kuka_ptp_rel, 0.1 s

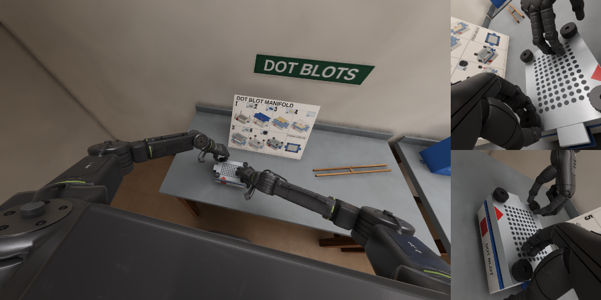R joints 37 31 -84 100 16 -43 40, 408 -5 71, 4 2 -100, 71 71 5, 66, tips 12 0 105, 20 78 105, 5 78 105, -8 34 56, -18 33 50. L joints 46 39 -78 79 84 -36 -41, 492 122 76, 0 0 -100, -38 93 0, 17, tips 13 -25 104, 20 -53 105, 5 -54 105, -8 -33 53, -17 -33 48. Torso joints 870. Base. Camera 117 14 748, 54 12 -83, 22 -98 0

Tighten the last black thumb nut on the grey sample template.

R: GRIP(71.8)
L: PTP_REL {A1 0.49, A2 -1.50, A3 0.81, A4 -3.00, A5 3.74, A6 -4.35, A7 -8.87}
L: GRIP(1.6)
L: SET_thumb({thumb_x 0.1, thumb_y -1.2, thumb_z 0.0})
L: SET_index({index_x -0.4, index_y 1.9, index_z -0.5})
L: SET_ring({ring_x 0.0, ring_y 0.0, ring_z -1.4})
